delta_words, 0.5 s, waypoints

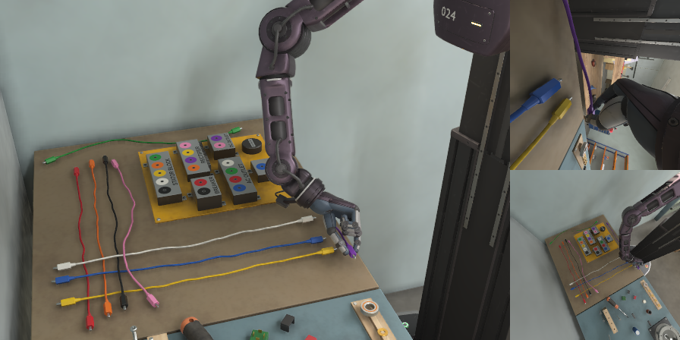R 175 797 943, 22 64 -74, 96 0 28, 1, tips 13 30 104, 13 50 105, 5 37 54, -8 34 48, -18 34 43. Base. Camera 829, -1 55 84, 100 1 0

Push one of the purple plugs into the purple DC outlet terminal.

R left 16 up 54 away 27 tipaway 8 cw 20 tipleft 1 close 1t501513496i502488496m500500499r500501499l500500500 B500500500
